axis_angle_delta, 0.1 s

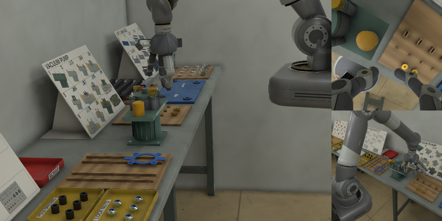R 562 3 160, 0 0 -100, 63 -78 0, 31, tips 0 -29 176, 30 124 157, 0 26 178, -30 125 157. Base. Camera -161 1557 541, 41 -87 -27, -91 -41 -6

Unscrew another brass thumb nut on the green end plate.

position: -0.5 3.1 2.3; rotation: 0.00 0.00 -1.00 21.5; gripper: 3.2; thumb: 0.0 0.0 0.0; index: 0.0 0.0 0.0; middle: 0.0 0.0 0.0; ring: 0.0 0.0 0.0
base: 0.0 0.0 0.0
